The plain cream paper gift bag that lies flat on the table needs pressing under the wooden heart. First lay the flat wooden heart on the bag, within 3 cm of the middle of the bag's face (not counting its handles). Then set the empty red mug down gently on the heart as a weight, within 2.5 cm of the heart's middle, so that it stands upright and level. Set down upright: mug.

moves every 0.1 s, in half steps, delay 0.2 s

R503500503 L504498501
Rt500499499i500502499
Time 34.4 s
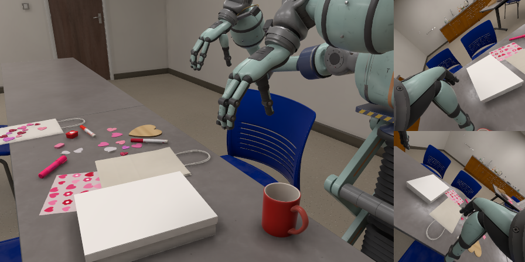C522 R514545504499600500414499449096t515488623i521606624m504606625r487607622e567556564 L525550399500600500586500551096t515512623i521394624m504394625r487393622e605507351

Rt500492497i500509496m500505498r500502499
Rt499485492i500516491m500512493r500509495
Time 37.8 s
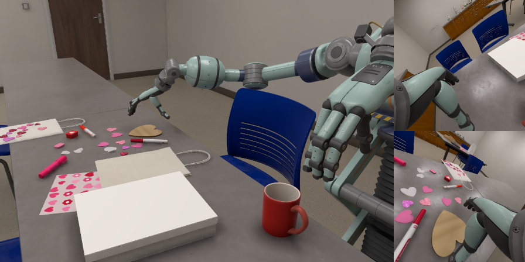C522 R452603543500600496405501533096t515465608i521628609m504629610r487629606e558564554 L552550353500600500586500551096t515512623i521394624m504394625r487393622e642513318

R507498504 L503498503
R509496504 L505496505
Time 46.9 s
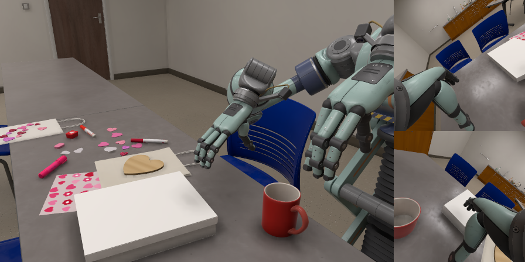C522 R526585418499600497427497432096t515469612i521626610m504624613r487628607e543583505 L552550354500600500586500551096t515512623i521394624m504394625r487393622e642513319

R582498433500476502500r500498502
R577498438500478502500r500499501
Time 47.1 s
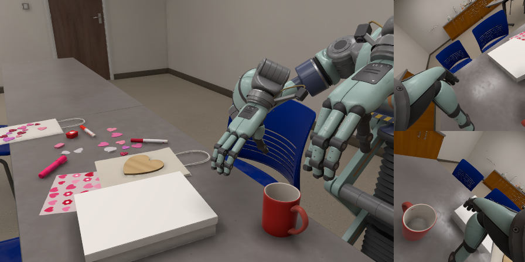C522 R534584411499600497434497425096t515469612i521624612m504624613r487626609e543584498 L552550354500600500586500551096t515512623i521394624m504394625r487393622e642513319

R562498449500482500500
R546498464500486500500
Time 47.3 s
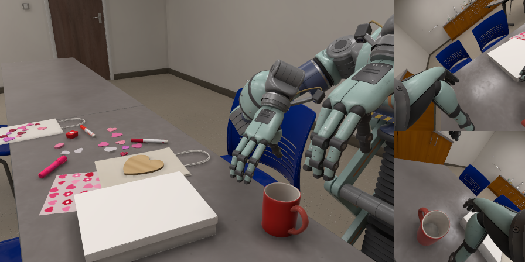C522 R540584406498600497439497421096t515469612i521624612m504624613r487625609e543585494 L552550354500600500586500551096t515512623i521394624m504394625r487393622e642513319

R525498481
hold
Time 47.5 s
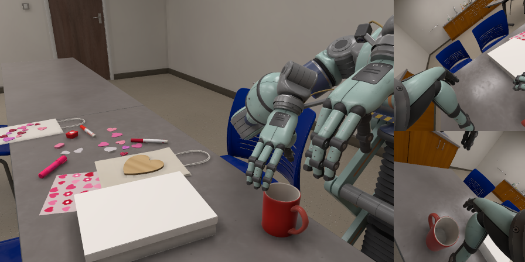C522 R547584400498600498445497417096t515469612i521624612m504624613r487625610e544585486 L552550354500600500586500551096t515512623i521394624m504394625r487393622e642513319

hold
hold
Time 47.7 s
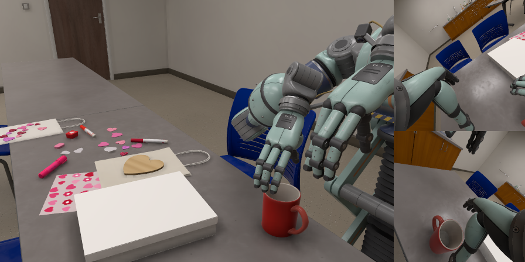C522 R548584399498600497445497416096t515469612i521624612m504624613r487625610e544585485 L552550354500600500586500551096t515512623i521394624m504394625r487393622e642513319

R508514494t500504502i500496503m500497503r500496503
R513530489t500507504i500492505m500494505r500492506
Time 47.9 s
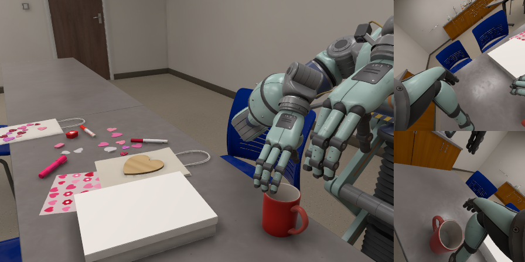C522 R548584399498600497445497416096t515469612i521624612m504624613r487625610e544585485 L552550354500600500586500551096t515512623i521394624m504394625r487393622e642513319

R513550491t500510506i500490507m500491507r500490507
R507560498t500509505i500495503m500492505r500494504
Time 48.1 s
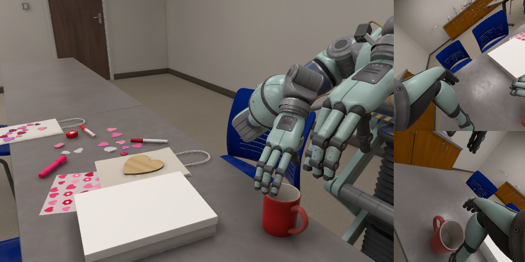C522 R549587398498600497445497416096t515472614i521620615m504622616r487621613e545587485 L552550354500600500586500551096t515512623i521394624m504394625r487393622e642513319

R504558501t500506504i500496503r500494503
R504544501t500504503i500496503m500496503r500496502
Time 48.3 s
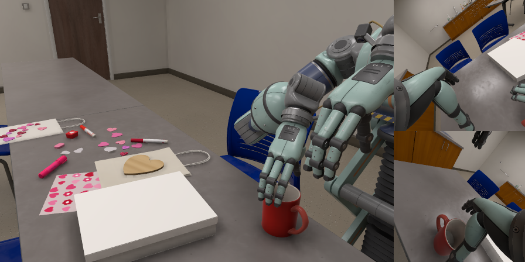C522 R550592397498600497445497416096t515477617i521615618m504617619r487616616e546588486 L552550354500600500586500551096t515512623i521394624m504394625r487393622e642513319

R504526501t500501501i500495502m500497501
Rt500494497i500499501m500499501r500500501
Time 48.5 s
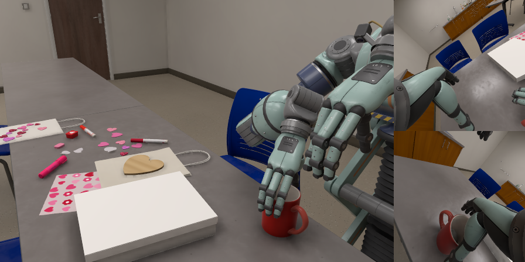C522 R550598397498600497445497416096t515482620i521613620m504614621r488613618e549592489 L552550354500600500586500551096t515512623i521394624m504394625r487393622e642513319

Rt500498498i500499500m500499500r500500501
Rt500502501i500501500m500501500
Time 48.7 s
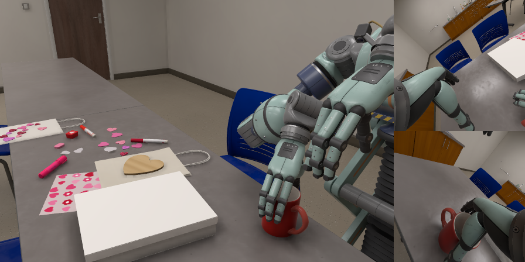C522 R550600397498600497445497416096t515481619i521610621m504612622r488612619e549593490 L552550354500600500586500551096t515512623i521394624m504394625r487393622e642513319

Rt500513505i500495502m500497501r500495502
Rt500501501i500497502m500497502r500496502
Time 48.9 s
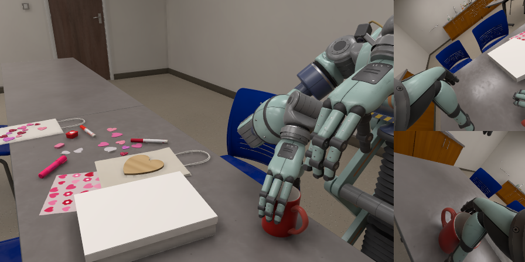C522 R550600397498600497445497416096t515479618i521611621m504612622r488612619e549593490 L552550354500600500586500551096t515512623i521394624m504394625r487393622e642513319

Rt500501501i500495503m500494503r500493502
Rt500501501i500493503m500492502r500492501
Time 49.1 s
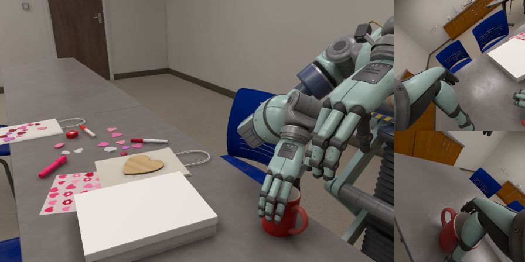C522 R550600397498600497445497416096t515486621i521609622m504611623r488610620e549593490 L552550354500600500586500551096t515512623i521394624m504394625r487393622e642513319

Rt500507503i500490502m500490501r500490501
Rt500510503i500490501m500489500r500490500
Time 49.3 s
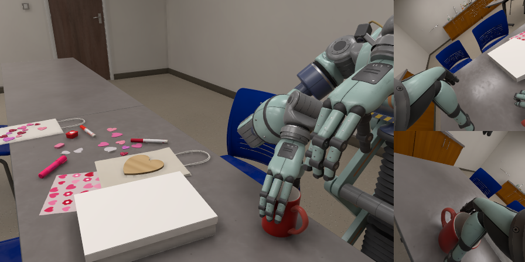C522 R550600397498600497445497416096t515484621i521607624m504607625r488606621e549593490 L552550354500600500586500551096t515512623i521394624m504394625r487393622e642513319

Rt500510502i500491500m500489500r500489500
Rt500507501i500491500m500489500r500489500
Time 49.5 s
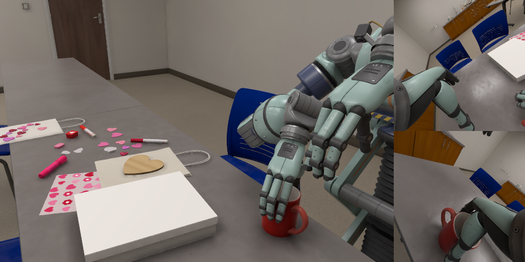C522 R550600397498600497445497416096t515488623i521599626m504601625r488599622e549593490 L552550354500600500586500551096t515512623i521394624m504394625r487393622e642513319

Rt500506500i500490500m500489500r500489500
Rt500508500i500490500m500489500r500494500
